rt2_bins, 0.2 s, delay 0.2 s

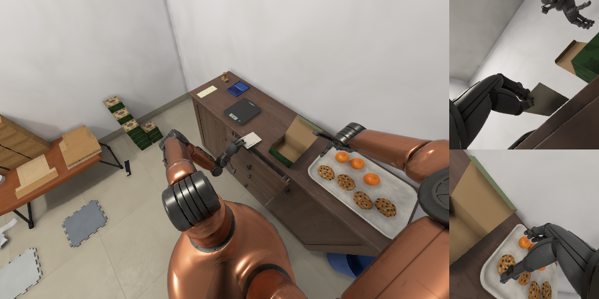R 594 8 987, 0 0 -100, 100 0 0, 81, tips 13 -10 103, 18 89 104, 3 90 105, -11 90 102. L 430 336 838, 99 -2 -15, -15 -1 -99, 0, tips 13 -34 104, 20 -42 105, 6 -43 105, -8 -35 47. Camera 27 51 1543, 35 39 -85, 74 -67 0

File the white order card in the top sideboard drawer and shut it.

0 128 128 128 128 128 128 0 128 128 128 128 128 128 128 128 128 128 128 128 125 123 142 129 156 130 255 128 128 128 128 128 128 128 128 128 128 128 128
